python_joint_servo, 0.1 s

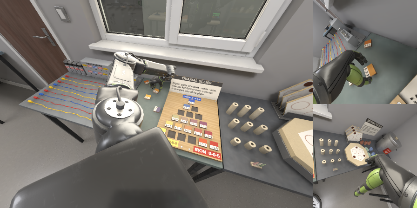R joints 129 40 -84 101 -87 97 -119, 447 -145 478, 0 0 -100, 100 0 0, 96, tips 15 -12 123, 21 106 124, 4 106 125, -13 107 122, -28 104 102. L joints 72 76 -98 74 -121 84 -55, 360 653 37, -1 1 -100, 46 -89 -2, 48, tips 15 -15 124, 23 -78 125, 6 -78 125, -10 -40 66, -22 -39 60. Torso joints 391. Base. Head 63 49. Camera 58 71 597, 30 58 -75, 89 -46 0
right.servo_j([2.249, 0.697, -1.467, 1.765, -1.520, 1.689, -2.068])
right.gripper.move(0.096)
right.move_thumb(0.015, -0.012, 0.123)
right.move_index(0.021, 0.106, 0.124)
right.move_middle(0.004, 0.106, 0.125)
right.move_ring(-0.013, 0.107, 0.122)
right.move_little(-0.028, 0.104, 0.102)
left.servo_j([1.261, 1.321, -1.712, 1.295, -2.112, 1.473, -0.954])
left.gripper.move(0.048)
left.move_thumb(0.015, -0.015, 0.124)
left.move_index(0.023, -0.078, 0.125)
left.move_middle(0.006, -0.078, 0.125)
left.move_ring(-0.010, -0.040, 0.066)
left.move_little(-0.022, -0.039, 0.060)
torso.move(0.391)
base.move(0.000, 0.000, 0.000)
head.move(1.091, 0.850)

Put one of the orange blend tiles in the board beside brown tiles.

right.servo_j([2.250, 0.696, -1.466, 1.762, -1.520, 1.690, -2.070])
left.servo_j([1.302, 1.302, -1.803, 1.271, -2.083, 1.432, -0.941])
left.move_little(-0.021, -0.039, 0.060)
torso.move(0.390)
head.move(1.088, 0.850)
